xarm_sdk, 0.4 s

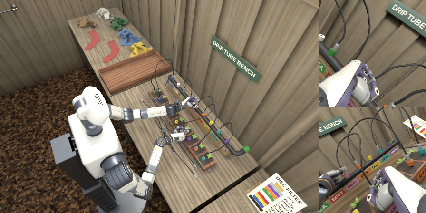R 599 21 920, 74 60 -30, 66 -75 12, 0, tips 19 36 105, 19 57 107, 7 45 63, -10 44 55, -22 42 51. L 779 94 1003, 74 -65 -17, -66 -74 -8, 1, tips 20 -35 105, 19 -57 107, 7 -46 62, -10 -44 56, -23 -42 51. Base. Camera 83 -585 2204, 28 53 -80, 88 -48 -1
right.set_servo_cartesian([599.0, 21.0, 919.7, 158.2, -70.8, 62.0])
right.set_gripper_position(0)
right.move_thumb(19.0, 36.5, 105.2)
right.move_index(18.9, 57.4, 107.5)
right.move_middle(6.7, 44.7, 62.7)
right.move_ring(-9.8, 43.6, 55.2)
right.move_little(-22.3, 42.4, 50.9)
left.set_servo_cartesian([779.5, 94.2, 1002.9, -156.0, -79.3, -65.4])
left.set_gripper_position(8)
left.move_thumb(20.3, -35.2, 104.9)
left.move_index(18.6, -56.6, 107.1)
left.move_middle(6.5, -45.6, 61.8)
left.move_ring(-10.3, -43.6, 55.6)
left.move_little(-22.6, -41.9, 50.5)
base.move(0.0, 0.0, 0.0)

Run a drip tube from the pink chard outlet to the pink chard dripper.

right.set_servo_cartesian([598.8, 20.0, 910.4, 159.4, -70.5, 60.9])
right.move_thumb(17.3, 59.5, 88.5)
right.move_index(24.8, 31.4, 83.7)
right.move_middle(6.7, 44.7, 62.8)
right.move_ring(-10.0, 43.4, 55.4)
right.move_little(-21.5, 42.0, 50.3)
left.set_servo_cartesian([778.6, 93.4, 987.4, -157.1, -79.2, -64.3])
left.set_gripper_position(2)
left.move_thumb(22.2, -57.6, 90.6)
left.move_index(23.8, -35.7, 92.1)
left.move_middle(6.5, -44.7, 62.8)
left.move_ring(-10.4, -43.7, 54.9)
left.move_little(-22.3, -41.9, 50.6)
base.move(0.0, -0.2, 0.0)
